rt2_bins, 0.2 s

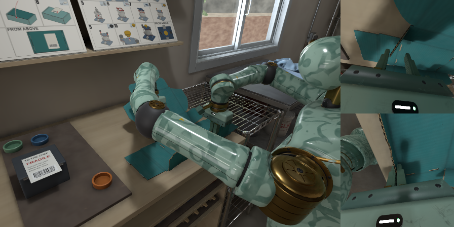R 454 -7 48, 1 -1 -100, 100 -1 1, 3. L 599 173 74, -26 0 -97, -2 -100 1, 41. Base. Camera 56 618 521, 64 -61 -47, -67 -74 5

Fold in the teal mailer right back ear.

0 128 128 128 128 128 128 255 129 121 121 129 135 128 184 128 128 128
